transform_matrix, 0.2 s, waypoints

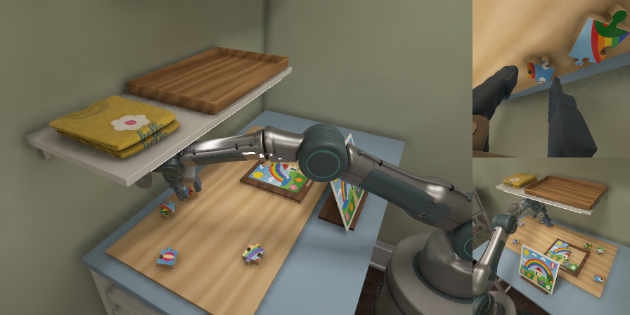R 772 333 49, 47 -32 -82, 63 77 6, 57. Base. Camera 45 783 694, 60 -59 -54, -71 -70 -1
matrix: -0.616 0.632 0.471 0.772 0.549 0.773 -0.318 0.333 -0.565 0.063 -0.823 0.049; gripper: 0.057
base: 0.000 0.000 0.000

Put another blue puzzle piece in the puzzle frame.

matrix: -0.615 0.632 0.472 0.772 0.550 0.773 -0.318 0.334 -0.565 0.064 -0.823 0.035
